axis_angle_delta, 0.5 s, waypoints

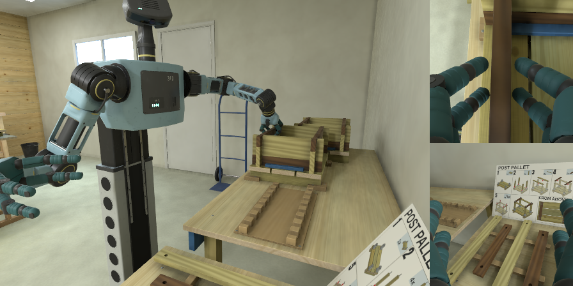R 293 -489 242, 87 49 -7, 48 -87 -12, 112, tips 19 -66 131, 19 66 131, -19 66 131, -19 -66 131. L 350 535 184, -5 63 -78, 100 9 0, 25, tips 19 20 130, 19 -20 131, -19 -21 131, -19 20 131. Base. Camera 758 -715 399, -50 84 -20, 86 51 -1

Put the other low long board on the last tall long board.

right position: 0.0 0.0 0.0
left position: 0.1 0.0 3.6; rotation: 0.63 -0.28 -0.73 0.7; gripper: 2.7; thumb: 0.0 0.1 0.1; index: 0.0 -0.1 0.0; middle: 0.0 -0.1 0.0; ring: 0.0 0.2 0.0
base: 0.0 0.0 0.0
